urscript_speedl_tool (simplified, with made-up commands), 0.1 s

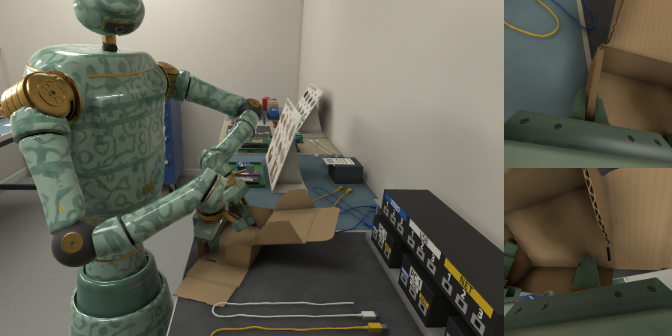R -91 515 821, 1 94 33, -31 32 -90, 0. L 8 512 971, 57 80 -20, -32 -1 -95, 9. Base. Camera 1340, 1 34 94, 100 -2 0

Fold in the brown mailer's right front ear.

right: speedl(in_tool([0.072, 0.173, -0.067, 0.00, 0.00, 0.00]), a=5)
right: rq_move(254)
left: speedl(in_tool([-0.006, 0.002, 0.006, 0.00, 0.00, 0.00]), a=5)
left: rq_move(238)
set_base([0.000, 0.000, 0.00])
